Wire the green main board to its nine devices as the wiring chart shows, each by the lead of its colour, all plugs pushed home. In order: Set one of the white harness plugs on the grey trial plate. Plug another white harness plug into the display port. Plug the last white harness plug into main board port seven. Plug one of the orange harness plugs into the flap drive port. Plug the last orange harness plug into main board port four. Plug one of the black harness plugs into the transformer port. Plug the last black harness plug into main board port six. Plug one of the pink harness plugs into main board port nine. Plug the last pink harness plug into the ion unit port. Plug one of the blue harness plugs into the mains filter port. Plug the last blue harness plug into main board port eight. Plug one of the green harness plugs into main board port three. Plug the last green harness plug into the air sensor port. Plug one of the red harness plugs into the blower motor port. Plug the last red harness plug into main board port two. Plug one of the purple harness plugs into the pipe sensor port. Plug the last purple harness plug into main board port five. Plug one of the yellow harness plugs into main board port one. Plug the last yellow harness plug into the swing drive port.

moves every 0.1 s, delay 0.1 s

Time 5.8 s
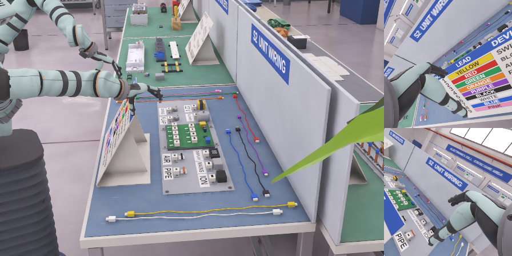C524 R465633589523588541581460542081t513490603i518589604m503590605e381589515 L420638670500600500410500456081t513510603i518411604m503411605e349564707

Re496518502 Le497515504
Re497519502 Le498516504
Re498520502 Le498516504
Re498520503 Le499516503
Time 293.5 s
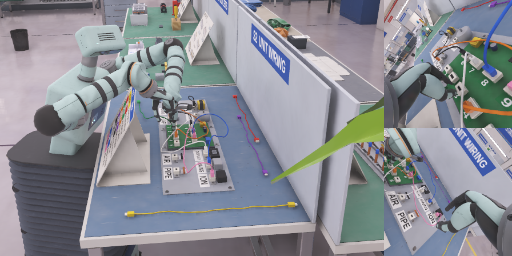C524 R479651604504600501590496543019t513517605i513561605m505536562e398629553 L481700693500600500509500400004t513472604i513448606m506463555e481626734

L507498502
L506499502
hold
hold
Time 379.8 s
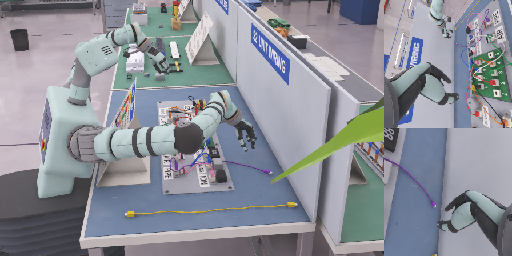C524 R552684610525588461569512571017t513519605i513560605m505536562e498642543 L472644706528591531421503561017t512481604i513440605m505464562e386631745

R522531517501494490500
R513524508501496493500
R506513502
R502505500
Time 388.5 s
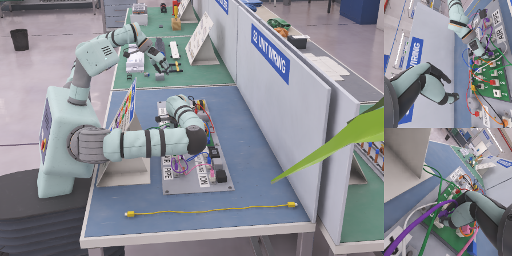C524 R483701670500600500491500600004t513529604i513553606m506537555e502658575 L472644706528591531421504561017t512481604i513440605m505464562e386631745

R500498499
R500496499
R500494499
R499494499
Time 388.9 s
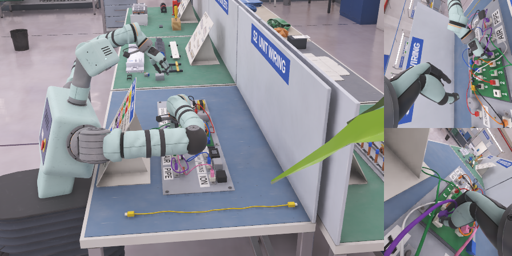C524 R484701670500600500491500600004t513529604i513553606m506537555e502658575 L472644706528591531421504561017t512481604i513440605m505464562e386631745

R500494499
R503495499
R506498499
R505499499
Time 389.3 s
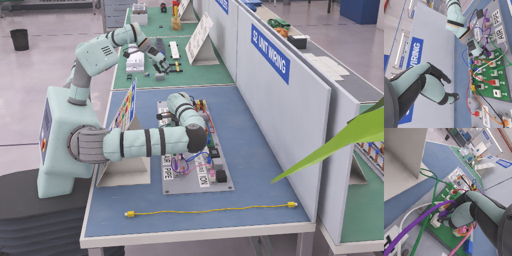C524 R484699670500600500491500600004t513529604i513553606m506537555e502657575 L472644706528591531421504561017t512481604i513440605m505464562e386631745

hold
R500498499
hold
hold
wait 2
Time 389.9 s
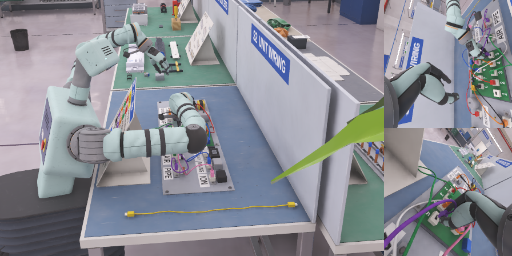C524 R486699670500600500491500600004t513529604i513553606m506537555e502657575 L472644706528591531421504561017t512481604i513440605m505464562e386631745

R498499498500501495500
R497499498501502491500
R496500498501502490500
R496500498501501491500
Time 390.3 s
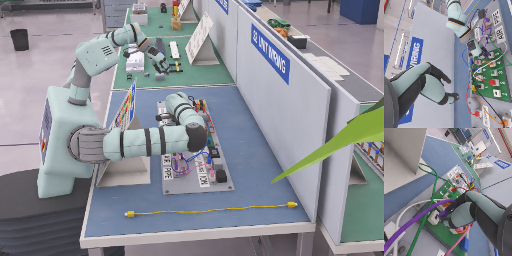C524 R486699670509600501493500600004t513529604i513553606m506537555e502656575 L472644706528591531421504561017t512481604i513440605m505464562e386631745

R497501499501500494500
R499502499
R499502498
R499501498
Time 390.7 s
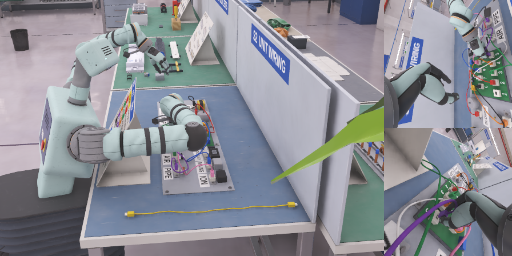C524 R485701670516599501493500600004t513529604i513553606m506537555e502656576 L472644706528591531421504561017t512481604i513440605m505464562e386631745

hold
Rt501507498i501491498m500500501
Rt501508498i501490497m499500500
Rt501509498i501489497m500500499
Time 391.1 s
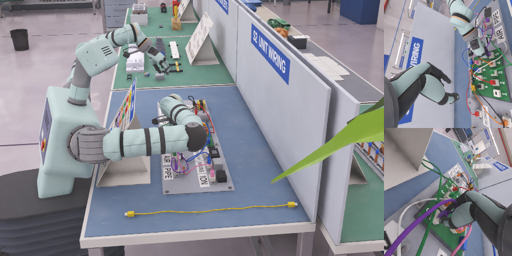C524 R485701670516599501493500600004t512529604i513553606m506537555e502656576 L472644706528591531421504561017t512481604i513440605m505464562e386631745

R499500499t502513496i503485495
R500503499t503524490i504476490
R500505499500501500500t505534481i507467481
R499505499499505500500i506467481
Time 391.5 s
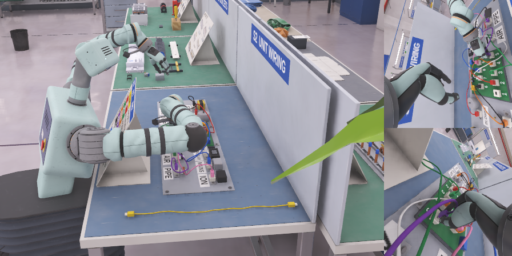C524 R485701670516599502493499600002t512530604i515552606m506537554e502656576 L472644706528591531421504561017t512481604i513440605m505464562e386631745

R499506499499508500500m500501499
R499506499500502500500i506466481
R498506498500493500500
R500506497500489500500
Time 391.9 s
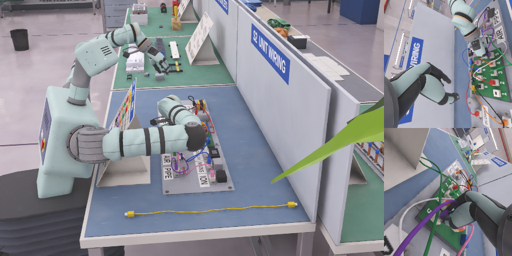C524 R485702670517599501497500600002t510531604i513552605m506538553e501656576 L472644706528591531421504561017t512481604i513440605m505464562e386631745

R501506497499490500500
R502506498499498501500
R502507499500506501500
R500507499500507500500
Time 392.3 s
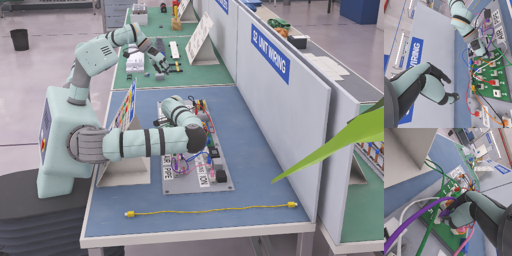C524 R485702670516599502490500600001t511532603i513553606m506538553e502657575 L472644706528591531421504561017t512481604i513440605m505464562e386631745

R499507499499505500500
R499505499499501500500
R499506498499497500500
hold
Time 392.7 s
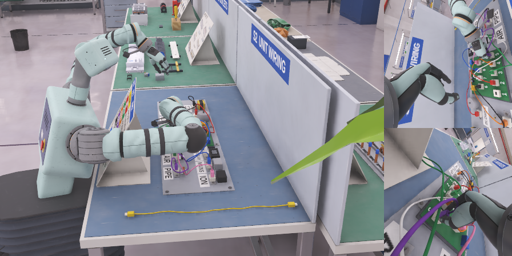C524 R485703670517599501495500600002t511532603i513553606m506538553e502657576 L472644706528591531421504561017t512481604i513440605m505464562e386631745

R500506499
hold
hold
R500500499500500500500t505528486i506468483
R500501499t504513494i503482492m500500502
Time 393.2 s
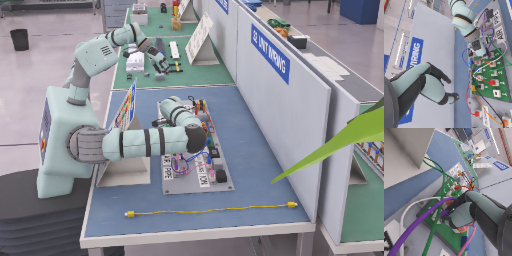C524 R485703670517599501494500600002t511532603i513553606m506538553e502657576 L472644706528591531421504561017t512481604i513440605m505464562e386631745

Rt502495500i500500499m500499505
R500498498t501488501i499507500m500499505
R502485498500498499500t501488501i499508500m500499505
R505469498501495497500i499507500m499500504
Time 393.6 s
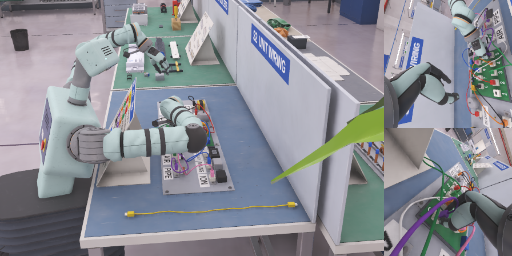C524 R486702670517599501493500600010t512524604i513556605m506537558e502657576 L472644707528591531421504561017t512481604i513440605m505464562e386631745

R508456498502488491500t500496500i500503500
R512450497503481485500i501500500m500500502
R514455494502477481500t500501500i500499500m500500502
R516464490501476480500
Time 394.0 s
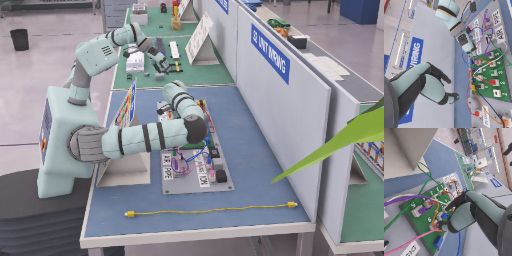C524 R490686670529595508476499597018t513518604i513561605m505537561e502648573 L472644706528591531421504561017t512481604i513440605m505464562e386631745

R517472487499476479500
R518477485498476478500
R519480481495477477500
R521484477493479477500
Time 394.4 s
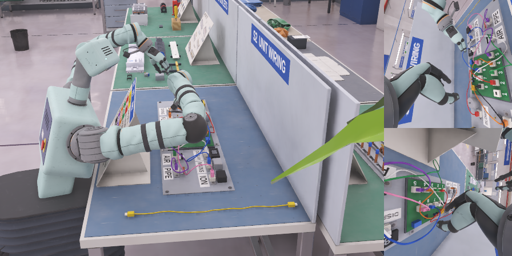C524 R499672664554580525441516579017t513519604i513560605m505537562e502644567 L472644706528591531421504561017t512481604i513440605m505464562e386631745

R524487473490480478500
R526491469487481478500
R528494464484482478500
R530497460481484479500
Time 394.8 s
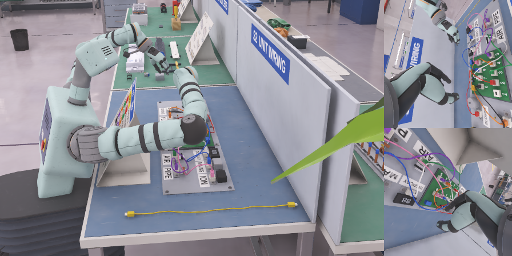C524 R511666652570564532431549554017t513519604i513560605m505537562e501642559 L472644706528591531421504561017t512481604i513440605m505464562e386631745

R532501456478485482500
R532504453476486484500
R532507452474487485500
R533509451472488487500
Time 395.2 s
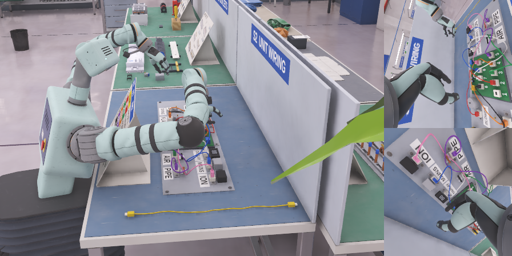C524 R525667633578554531440578517017t513519604i513560605m505537562e499639549 L472644706528591531421504561017t512481604i513440605m505464562e386631745

R532511451471488490500
R531513451471488491500
R530515452471488492500
R530516452470487493500
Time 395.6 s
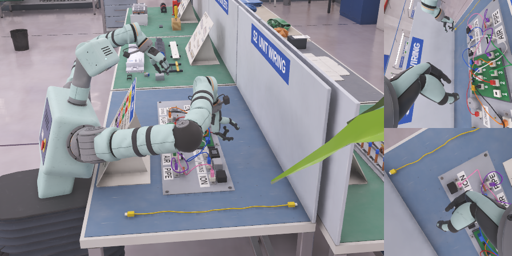C524 R540673612581553525454584471017t513519604i513560605m505537562e497639542 L472644706528591531421504561017t512481604i513440605m505464562e386631745

R529517452470487495500
R528518454471487496500
R527520455471486496500
R527521456471485497500
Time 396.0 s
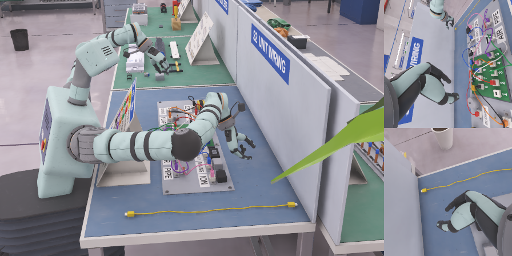C524 R553681592580557518470564429017t513519604i513560605m505537562e496643537 L472644706528591531421504561017t512481604i513440605m505464562e386631745

R527522456471485497500
R526524458471485498500
R526527459471484499500
R525529462473484499500
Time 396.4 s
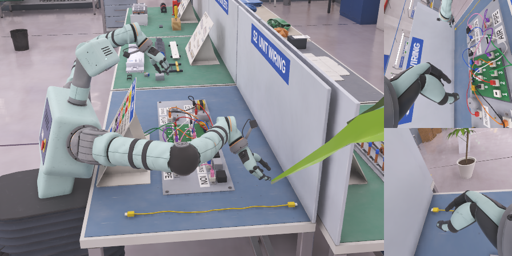C524 R565691573578562511492528404017t513519604i513560605m505537562e494651531 L472644706528591531421504561017t512481604i513440605m505464562e386631745

R520526471480488499500
R513522482487493499500
R507513492493496499500
R502505498
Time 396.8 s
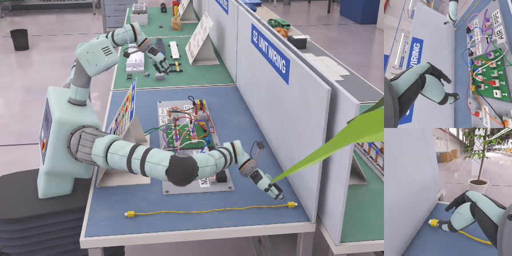C524 R573702562576565506507501400017t513519604i513560605m505537562e493657527 L472644706528591531421503561017t512481604i513440605m505464562e386631745

hold
R499499499
hold
hold
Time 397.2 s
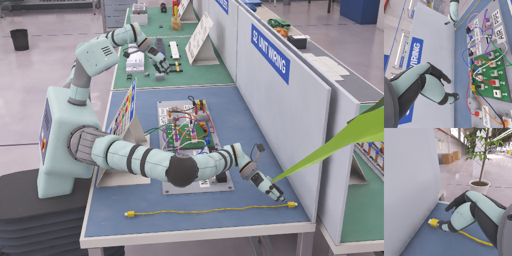C524 R573703562576564506508500400017t513519604i513560605m505537562e493658527 L472644706528591531421503561017t512481604i513440605m505464562e386631745

hold
hold
hold
R499498501
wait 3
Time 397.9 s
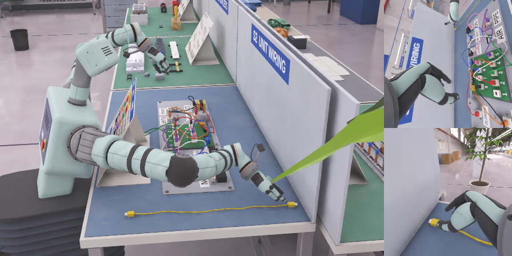C524 R574703562577564506508500400017t513519604i513560605m505537562e493658528 L472644706528591531421503561017t512481604i513440605m505464562e386631745

R504505502
R509512503499500500500
R511515503
R511513502e506507513
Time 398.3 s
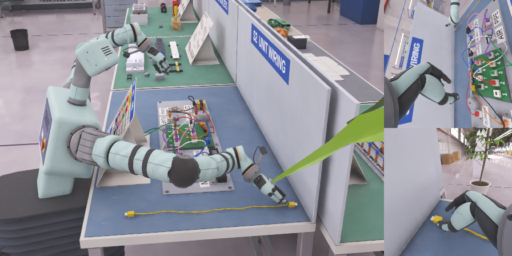C524 R576707563576564505508499400017t513519604i513560605m505537562e494660530 L472644706528591531421503561017t512481604i513440605m505464562e386631745

R508510501
R505506500
R502503499
hold
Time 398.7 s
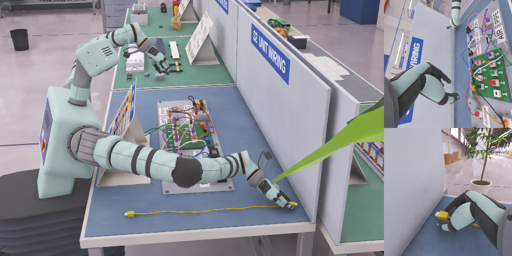C524 R580712564576564506508499400017t513519604i513560605m505537562e496663534 L472644706528591531421503561017t512481604i513440605m505464562e386631745

hold
Rt499500500i500499500
Rt499502500i500497500
R499500500t499505500i500495500
hold
Rt499505500i500494500
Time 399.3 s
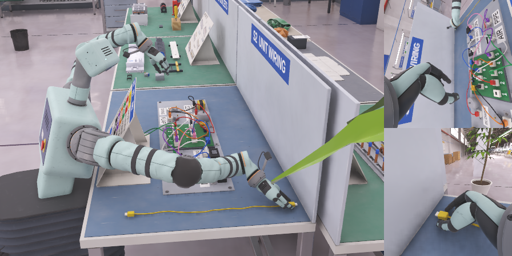C524 R580712564577564506508499400015t514520605i513559606m505537562e496663534 L472644706528591531421504561017t512481604i513440605m505464562e386631745

Rt499505500i500494500
Rt499505500i500493500
Rt499505499i500492499
Rt499506500i500491499
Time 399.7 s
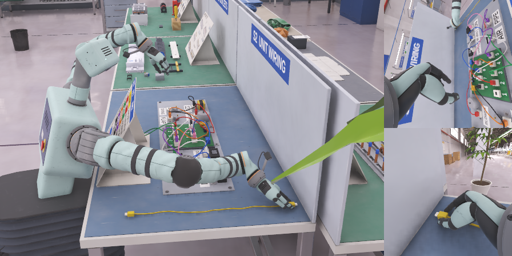C524 R580712563577564505508499400009t514525605i513556606m505537562e496663534 L472644706528591531421504561017t512481604i513440605m505464562e386631745

Ri501490499
Rt499500500i500495499
Rt500504498i501491497m500500499
Rt500509496i502487495m500500497
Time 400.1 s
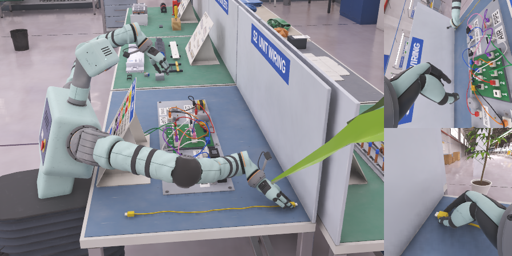C524 R580712563577564505508499400005t513528605i513553607m505537562e496663534 L472644706528591531421504561017t512481604i513440605m505464562e386631745

Rt500512496i502485495
Ri502487495m500500497
Rm500500497
hold
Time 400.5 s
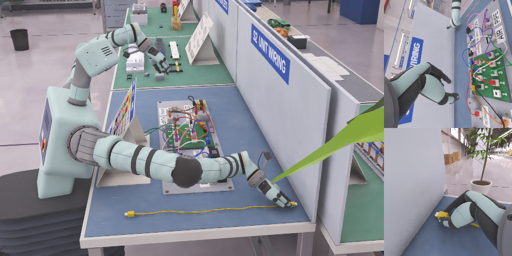C524 R580712563577564505508499400004t513528604i513551606m505537559e496663534 L472644706528591531421503561017t512481604i513440605m505464562e386631745

Ri502487496m500500497
R499498500
R494487503502499503500
R488474508503498506500m500500498
R476463516504498511500t501510497i502488496m500500498
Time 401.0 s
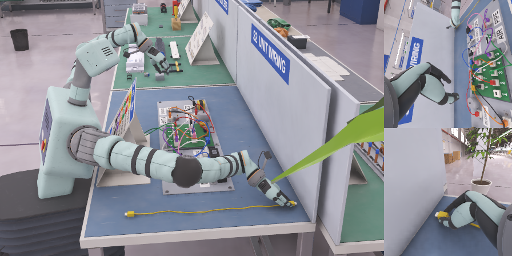C524 R579710564575565507508501400004t513528604i513551606m505537556e496662533 L472644706528591531421503561017t512481604i513440605m505464562e386631745

R466458523505498514500t501511496i502487495m500500498
R461459528504498514500t501512496i502487496m500501498
R460461530503499512500
R459462530502501508500i502488496
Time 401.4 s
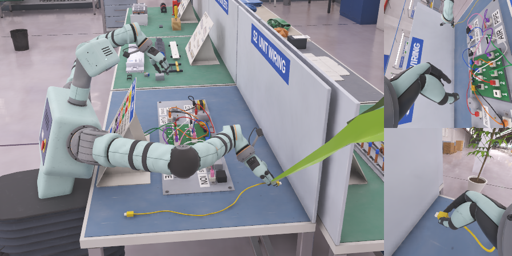C524 R566694573563577513511508401004t513527604i513551606m505537554e495652531 L472644706528591531421503561017t512481604i513440605m505464562e386631745

R458463530501503504500
R457462530501504500500e501464520
R456462529501506497500e498457524 Le503500500
R455462528501507494500e494452528
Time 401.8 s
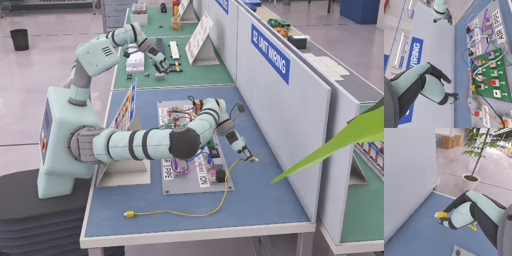C524 R548679586559580514507512401005t513527604i513551606m505538553e495638536 L472644706528591531421503561017t512481604i513440605m505464562e386631745

R454463527502509491500e486442533
R453463524505512487500e478439535
R453464520507513484500e474446533
R462472513508512485500
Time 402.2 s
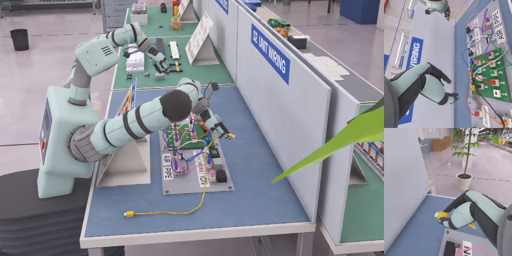C524 R529663598571570509496516401005t513527604i513551606m505538553e488614548 L472644706528591531421503561017t512481604i513440605m505464562e386631745

R473482507508510489500
R486491502504506494500
hold
Rt502509498i501492498
